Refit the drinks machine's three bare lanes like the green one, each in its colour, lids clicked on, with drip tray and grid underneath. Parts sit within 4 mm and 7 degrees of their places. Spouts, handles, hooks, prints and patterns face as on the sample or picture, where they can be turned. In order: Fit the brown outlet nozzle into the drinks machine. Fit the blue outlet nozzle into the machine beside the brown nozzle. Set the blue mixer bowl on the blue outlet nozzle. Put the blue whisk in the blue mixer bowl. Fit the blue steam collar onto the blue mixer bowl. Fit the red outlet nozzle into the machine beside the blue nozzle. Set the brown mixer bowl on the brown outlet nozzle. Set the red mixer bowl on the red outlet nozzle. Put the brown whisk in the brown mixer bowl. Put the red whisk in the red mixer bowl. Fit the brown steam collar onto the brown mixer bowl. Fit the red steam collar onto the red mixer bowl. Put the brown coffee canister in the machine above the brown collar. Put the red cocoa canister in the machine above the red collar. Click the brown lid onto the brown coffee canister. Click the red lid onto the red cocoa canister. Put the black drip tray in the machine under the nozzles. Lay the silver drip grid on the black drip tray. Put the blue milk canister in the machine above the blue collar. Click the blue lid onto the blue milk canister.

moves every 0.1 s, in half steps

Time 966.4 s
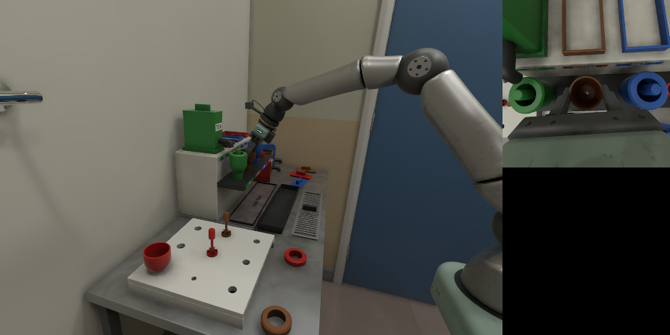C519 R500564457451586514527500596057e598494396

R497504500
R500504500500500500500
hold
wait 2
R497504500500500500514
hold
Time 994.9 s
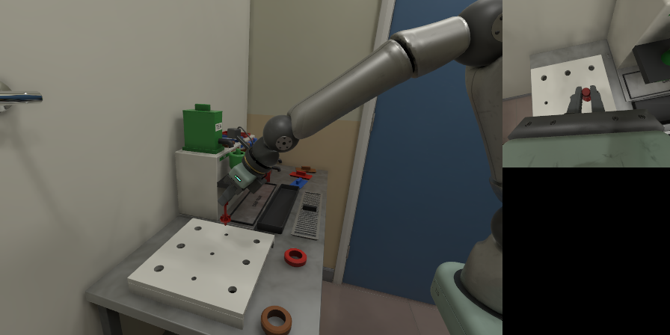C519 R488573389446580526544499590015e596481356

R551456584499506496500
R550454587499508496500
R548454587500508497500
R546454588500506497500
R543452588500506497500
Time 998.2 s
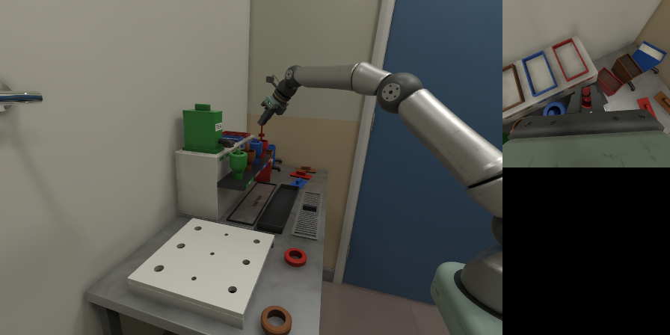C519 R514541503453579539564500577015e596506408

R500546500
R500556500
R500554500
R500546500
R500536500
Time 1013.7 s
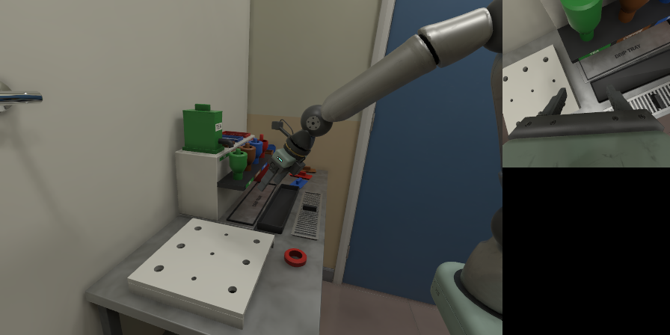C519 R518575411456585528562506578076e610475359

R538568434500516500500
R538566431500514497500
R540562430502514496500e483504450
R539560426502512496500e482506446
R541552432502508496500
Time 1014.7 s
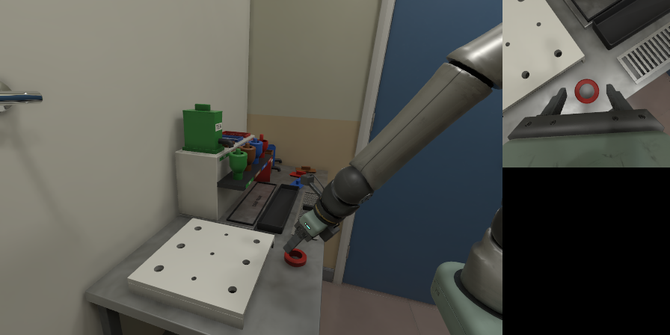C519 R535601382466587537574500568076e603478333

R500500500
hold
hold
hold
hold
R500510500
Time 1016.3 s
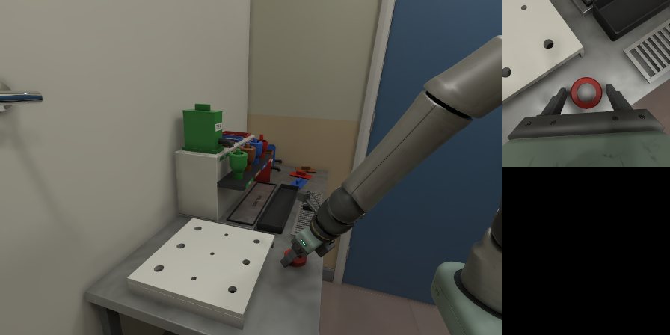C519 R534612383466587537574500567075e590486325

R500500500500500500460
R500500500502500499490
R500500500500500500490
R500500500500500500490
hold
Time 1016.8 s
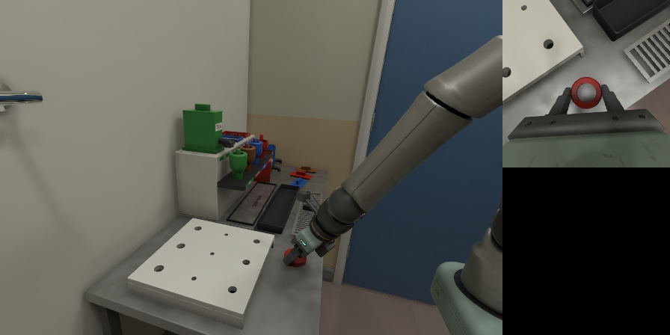C519 R534612383466587537574500567057e590486325

hold
hold
hold
R498486501
R499472506
R496454525
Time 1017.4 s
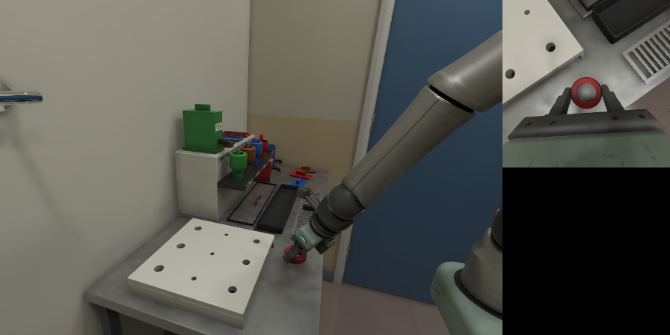C519 R534609383466586537574500567057e593484327

R491444552
R490442573500498500500
R488444584
R486442588502500499500
R487440590
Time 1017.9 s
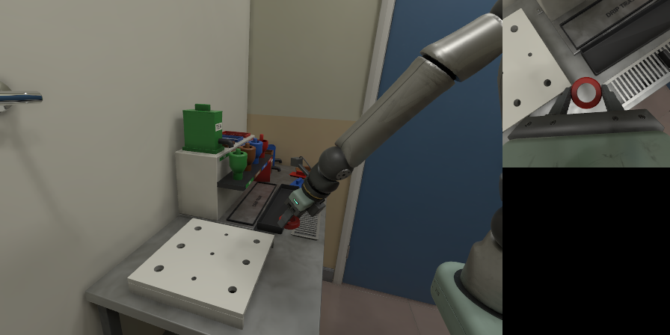C519 R531593402467586538574499568057e605476350

R489436588
R489434588500502500500
R489432586
R488432584500502500500
R488430584500504500500
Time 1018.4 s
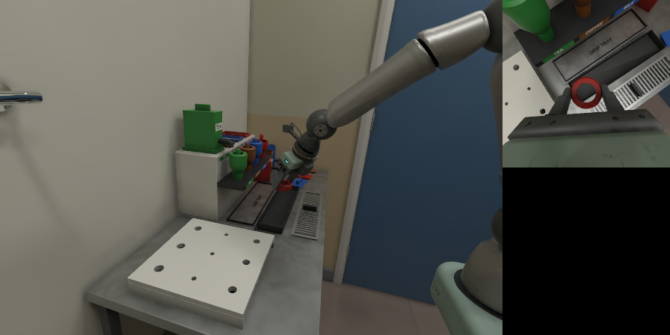C519 R528575426467587538575499567057e611475362

R488430581499504498500
R488430581
R490430583500502500500
R488436584500504500500
R486438588
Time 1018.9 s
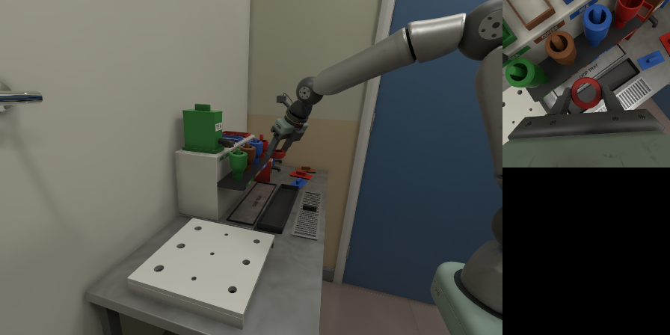C519 R525556448469587538577499564057e609478370

R485448594
R484456599
R481468602
R481476604
R479488606501498502500
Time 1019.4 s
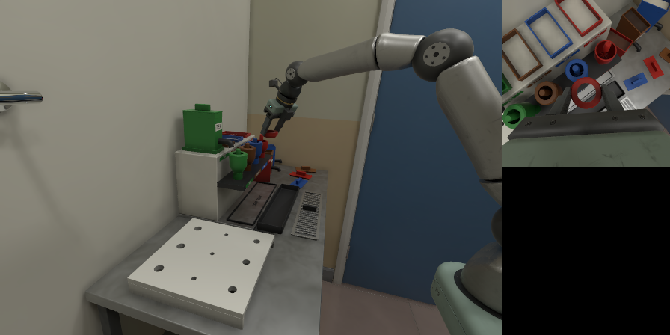C519 R521545473470588538577499564057e599488387

R479498606501496502500
R480506600502496503500
R481512592502496503500
R485510566502496503500
R490508543
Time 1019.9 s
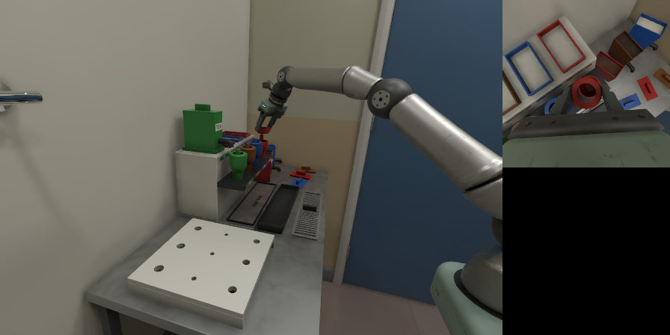C519 R515547500467587537574500567057e590511409

R494500519
hold
hold
hold
hold
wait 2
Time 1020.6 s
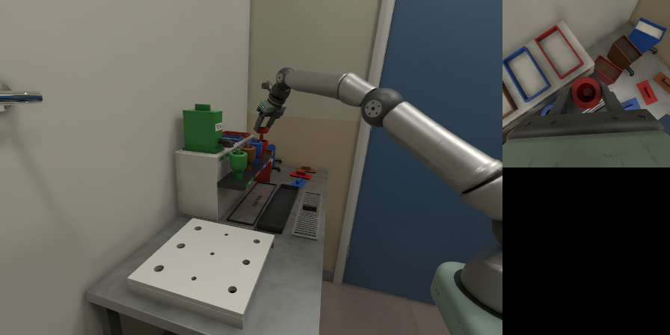C519 R514547503466586537574500567057e589515411

R500508500
R500520500
R500532500
R500542500
R500540500
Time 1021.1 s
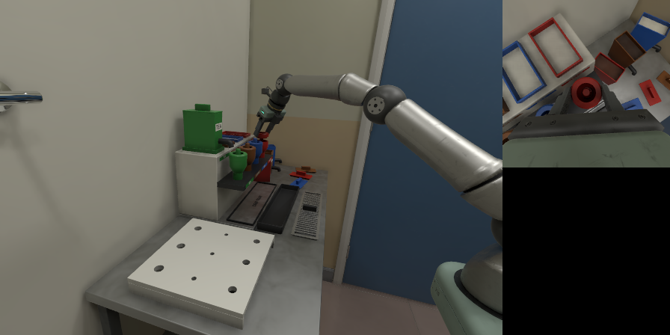C519 R514554503466586537574500567057e589513410

R500532500
R502522499
R500524500
hold
hold
R500512500
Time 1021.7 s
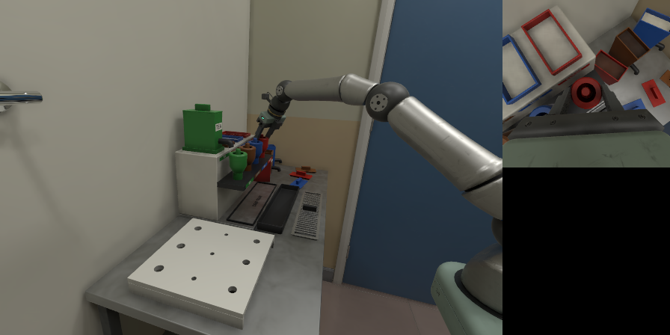C519 R515557503466586538574500567057e590511409

R500504500
hold
hold
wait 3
R500504500497498500514
hold
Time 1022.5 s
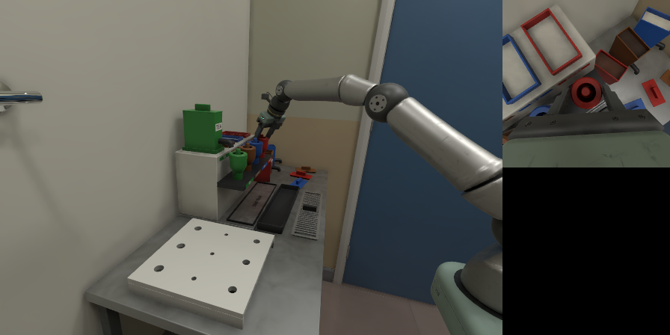C519 R514558503466586537574500567072e590512410

R501500502500500500500
R500498500
hold
hold
hold
R503490498
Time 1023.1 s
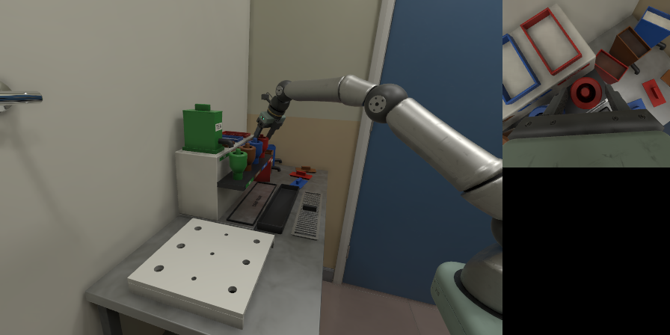C519 R515558503466586537574500567071e590512410

R505478494
R508460491
R510452490
R510458490
R507472492
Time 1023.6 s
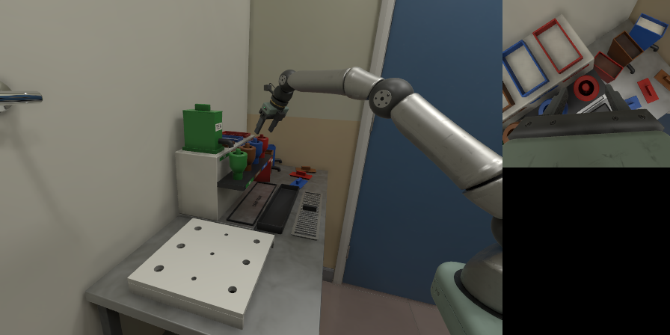C519 R517548501466586537574500567071e592509408

R502488496
hold
hold
R500500500
B499500499
B499500493
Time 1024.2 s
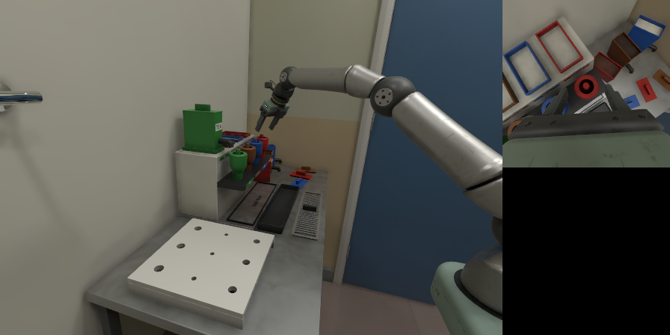C519 R517546500466586537574500567071e592508407

B500500481
B501500466
B500500453
B500500443
B500500435
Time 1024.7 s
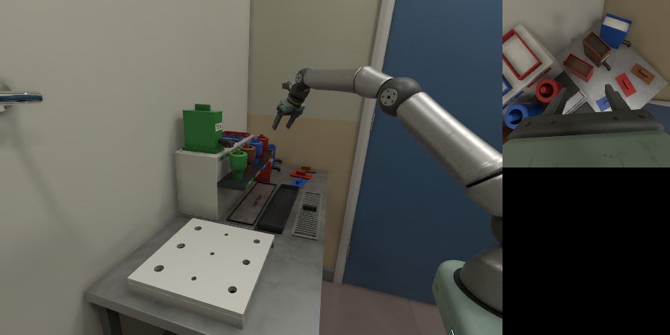C519 R541546517472586542583500556071e602508415

B500500430
B500500428
B500500428
B500500431
B500500437
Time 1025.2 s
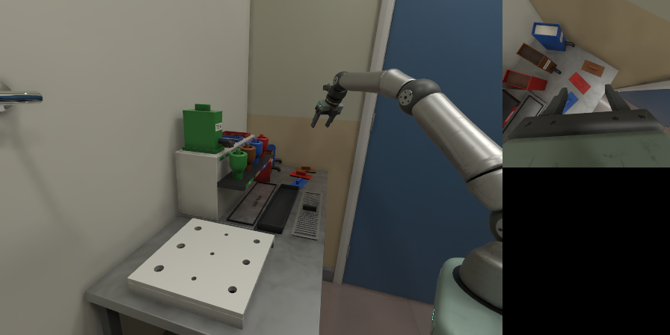C519 R586547538482586547594500534071e622508425

B500500446
B500500457
B500500469
B500500483
hold
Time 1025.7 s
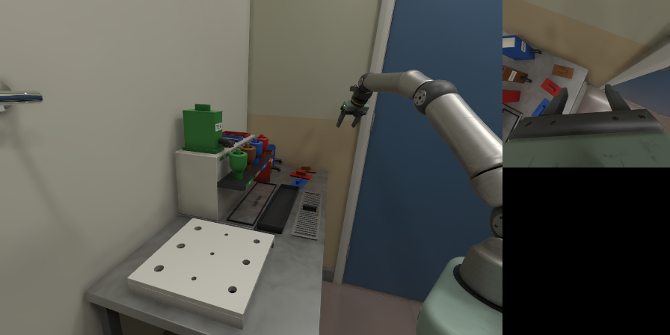C519 R620546546491586549598500518071e634508428

hold
hold
hold
hold
R492504503501496498460
R484510509503490499500
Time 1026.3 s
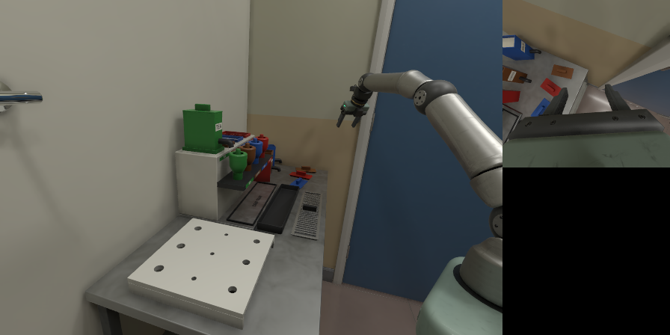C519 R619547546491586550598500519064e634508428

R468518517503482497500
R456524524507474494500
R445530526509468493500
R443532525509466493500
R438536521509464493500
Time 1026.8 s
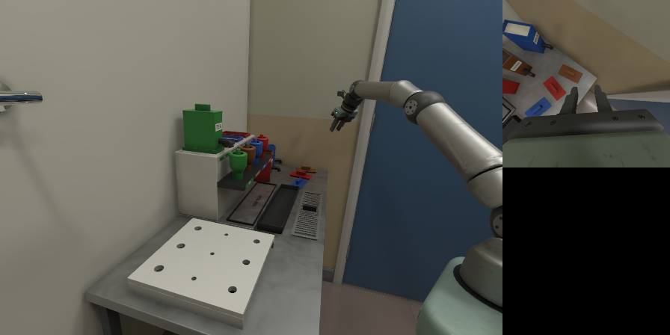C519 R607553552483584551590493542031e631517434

R435538518511464494500
R436538512514466497500
R434542509514468497500
R435542503514468497500
R430546499516466498500
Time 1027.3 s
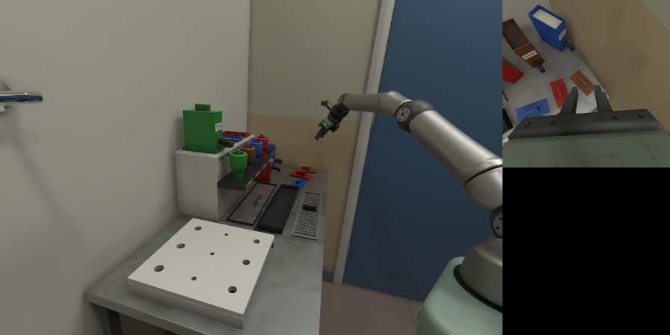C519 R591564555471579553574483566031e628522436

R432546493518466498500
R430548488519468501500
R430550486519470501500
R429552485520470499500
R425556488522470498500
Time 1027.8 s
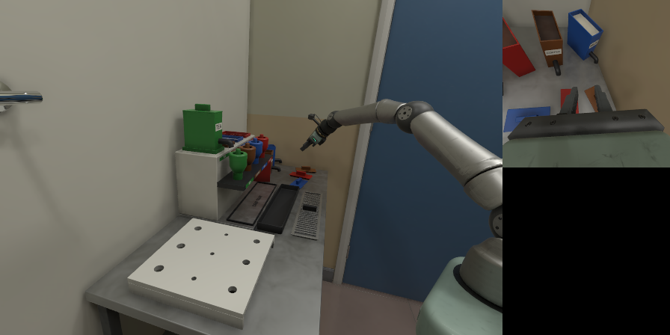C519 R570578552453569555548468582031e629523437

R427560489525472497500
R426562491525474497500
R426562491527476497500
R430562492527478497500
R438556493525482497500
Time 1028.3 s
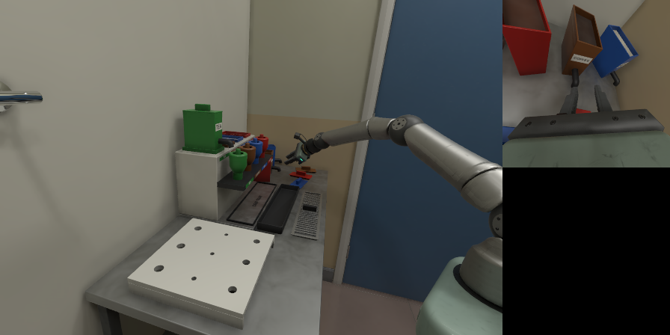C519 R549595550442557558527447580031e628535441

R455540495519488496500
R471524497511492498500
R487510499
hold
hold
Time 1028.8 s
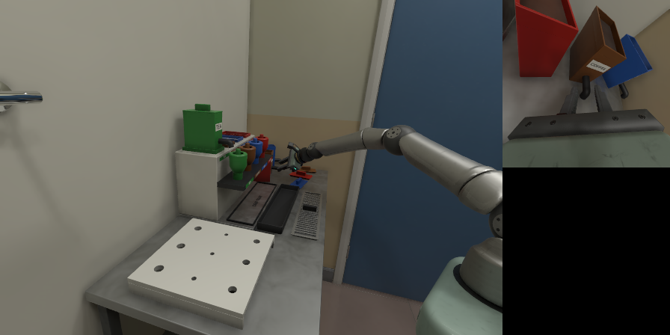C519 R542602549439553559520438576031e626542443

R502500501500500500500
hold
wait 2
R493506506
R486512514
R477522521
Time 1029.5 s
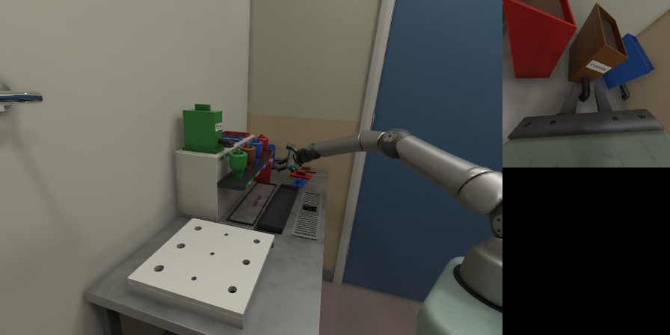C519 R541603551439553559520439576031e624545443

R471524525
R474522522
R483514517
R492506510
hold
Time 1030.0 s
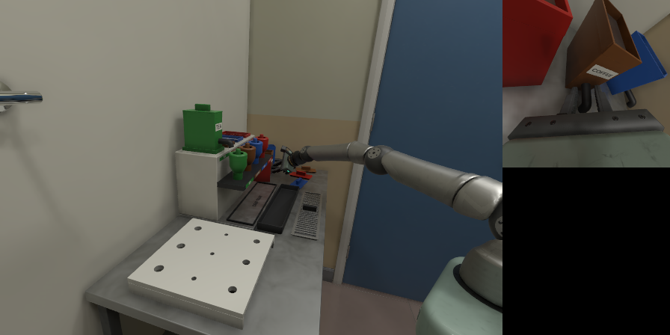C519 R536608556439553559520439576031e613559443

hold
R500502500500500500493
hold
R500500500500500500493
hold
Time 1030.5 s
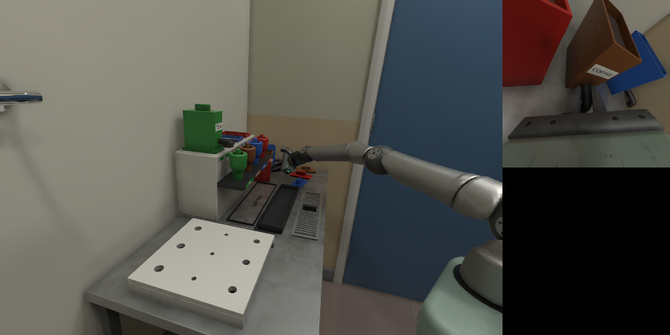C519 R536608556439553559520439576018e613560443

R501498498500500500493
hold
hold
R500500500
hold
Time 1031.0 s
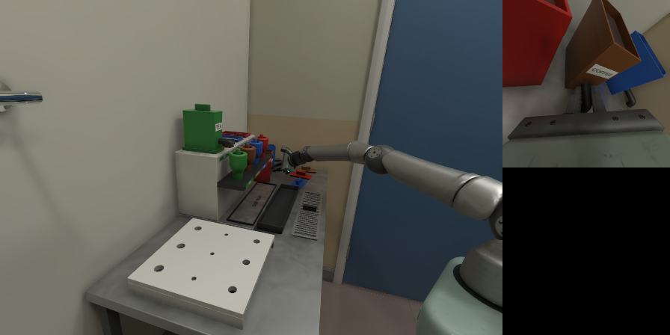C519 R536607556439553559521439576018e614559443

hold
R500492500
R500482500
R500474500
R500472500
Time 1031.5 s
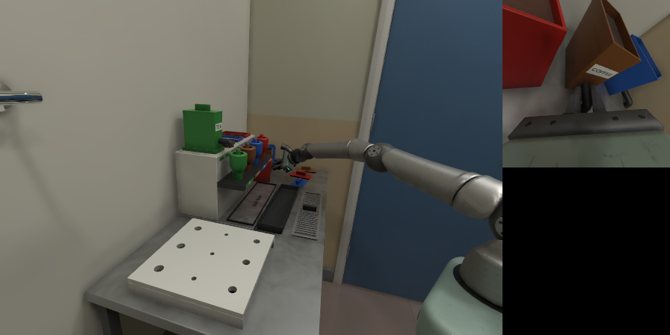C519 R536604556439554559520439577018e613557443

R500480500
hold
R500496500502500505500
hold
hold
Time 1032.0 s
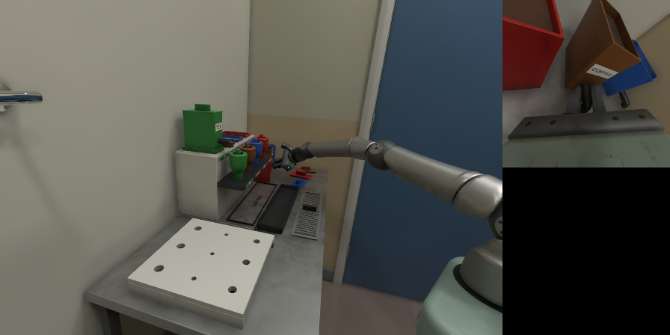C519 R536603555439553559520438576018e615555443

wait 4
R499496502
hold
hold
hold
R498486499501500503490
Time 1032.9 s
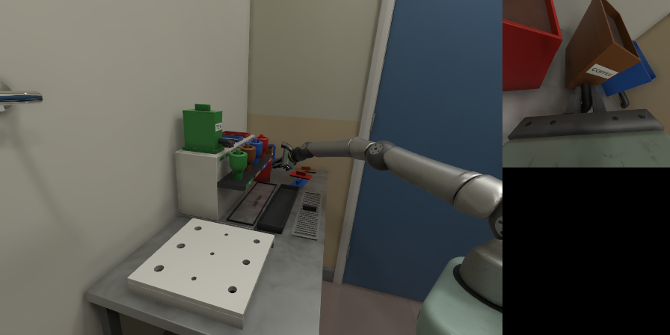C519 R536603556439553559520438576018e614556443

R498468499
R496440494499500502500
R492420488
R488404482499500502500
R486400480497500501500
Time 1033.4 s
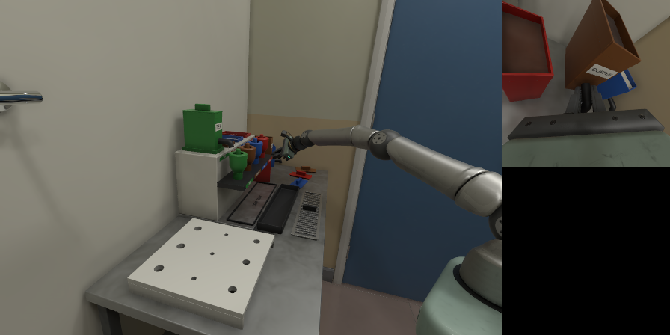C519 R534589554439553559520439576018e614544441

R483396478497500501500
R483396478497500501500
R483396476
R482398474499502502500
R481402467499502502500
